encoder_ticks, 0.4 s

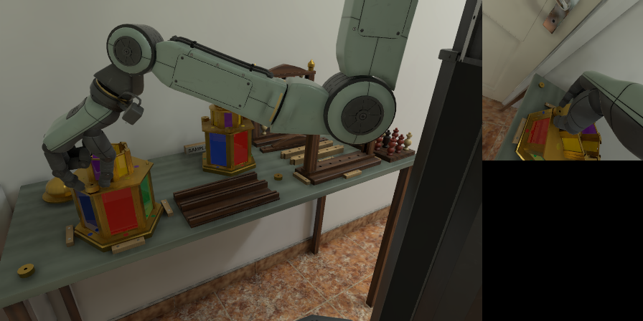R joints -4 -3 114 2 -72 -22, 551 44 155, 7 -19 -98, 93 37 0, 11, tips 19 34 149, 21 76 150, 8 52 85, -13 50 75. Torso joints 753. Base. Camera 201 469 423, 14 -89 -43, -99 -15 -1
2001,2012,3342,2065,1227,1802,11,19,34,149,21,76,150,8,52,85,-13,50,75,753,0,0,2048

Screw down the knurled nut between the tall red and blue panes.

2001,2011,3343,2065,1229,1802,6,3,38,149,37,71,150,8,52,85,-13,50,75,753,0,0,2048
